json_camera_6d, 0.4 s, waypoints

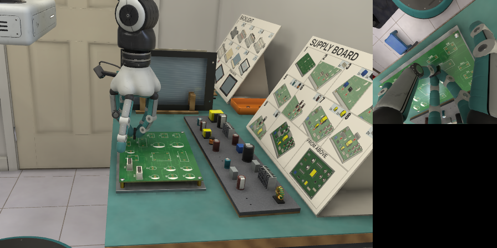R -115 14 824, -7 93 36, 98 0 18, 3, tips 0 -8 146, 89 -29 145, 6 8 147, -6 7 147, -95 -31 142. Base. Camera 376, 7 -93 -36
{"arm": {"position": [-0.115, 0.014, 0.824], "rotation": [-0.161, -0.370, 0.915, 0.985, 0.005, 0.175], "gripper": 0.003, "thumb": [0.000, -0.008, 0.146], "index": [0.089, -0.029, 0.145], "middle": [0.006, 0.008, 0.147], "ring": [-0.006, 0.007, 0.147], "little": [-0.095, -0.031, 0.142]}, "base": [0.000, 0.000, 0.000]}

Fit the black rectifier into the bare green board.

{"arm": {"position": [-0.128, 0.019, 0.828], "rotation": [-0.160, -0.371, 0.915, 0.984, 0.009, 0.176], "gripper": 0.006, "thumb": [0.000, 0.013, 0.132], "index": [0.090, -0.029, 0.144], "middle": [-0.005, -0.007, 0.134], "ring": [0.007, -0.010, 0.133], "little": [-0.090, -0.029, 0.145]}, "base": [0.000, 0.000, 0.000]}
